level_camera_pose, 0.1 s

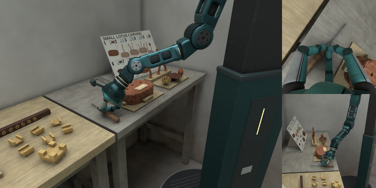R -161 417 759, -43 83 35, 54 -7 84, 4, tips 0 -17 150, 5 3 150, -8 4 150. Base. Camera 443, -1 42 91, 100 1 0
R460604440457583535554493584004t500500500i500500500m500500500 B500500500

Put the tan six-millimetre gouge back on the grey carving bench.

R460606440458584535554492584033t500489503i520511503m483510503
